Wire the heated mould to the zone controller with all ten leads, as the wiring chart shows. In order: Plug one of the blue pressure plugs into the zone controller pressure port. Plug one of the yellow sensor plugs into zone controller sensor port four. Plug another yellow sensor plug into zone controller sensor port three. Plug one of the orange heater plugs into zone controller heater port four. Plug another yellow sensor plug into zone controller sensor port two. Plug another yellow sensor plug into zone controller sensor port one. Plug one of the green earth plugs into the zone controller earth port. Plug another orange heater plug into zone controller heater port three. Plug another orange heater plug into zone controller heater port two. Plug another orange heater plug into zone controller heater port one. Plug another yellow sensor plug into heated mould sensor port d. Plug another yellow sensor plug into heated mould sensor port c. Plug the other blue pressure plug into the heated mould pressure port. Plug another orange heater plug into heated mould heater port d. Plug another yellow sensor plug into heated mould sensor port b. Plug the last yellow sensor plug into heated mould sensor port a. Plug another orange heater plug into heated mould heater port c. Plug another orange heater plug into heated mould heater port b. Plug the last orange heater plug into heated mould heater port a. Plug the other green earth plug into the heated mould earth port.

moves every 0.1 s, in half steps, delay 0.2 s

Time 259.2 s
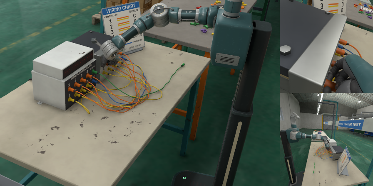C532 R465752716467592519542497590000t517537603i518560609m507545562r490543556l478542551e537674717

R507496495i500501500
R512484495t499499500i499502499
R525470498500502500500t499498500
R557460514501516501500t499494501i499506498m500500502r500499501l500499501
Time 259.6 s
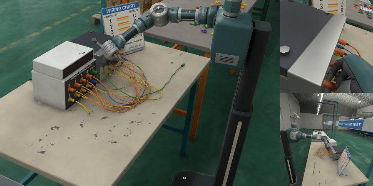C532 R466752716467592519542497591003t517535604i518562611m507545562r490543556l478542551e537673718

R590462531501534501500t500492502i500505499m500499506r500499502
R607478542501542501500t501495502i500503499m500498507r500498506l501498505
R611498547503546500500m500499507r500499504l501499504e529494563
R608508550504548501500i500499499m499500506r500497505l501499506e533502562
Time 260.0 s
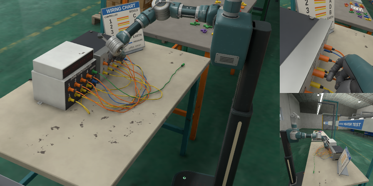C532 R480745721469592525556497583013t516528606i517567609m507544566r490542557l478541552e542666731

R608508550504548501500r500498504e538504563
R611508550501548501500l500499504e542502564
R612512551501548501500m500500501l500500502e548508567
R609510552503548500500r500501501l500500501
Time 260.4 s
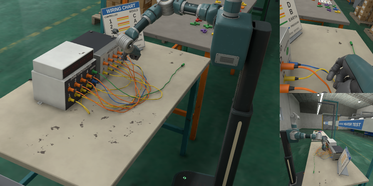C532 R503746732478591536581496559012t517528606i517567608m506544573r490539563l479540558e550666745

R609508552503548500500r500501501
R607506552501548501500
R608510550501548501500r500501501
R608512550503548500500
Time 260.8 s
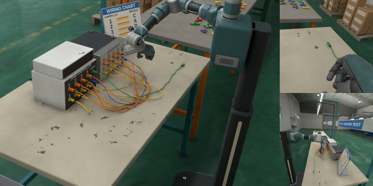C532 R527749744491590542596497527012t517528606i517567608m506543574r490540565l479539559e563668760

R607516552503548500500
R605522550503548503500
R605526550503548503500e587504540
R602532551501546501500
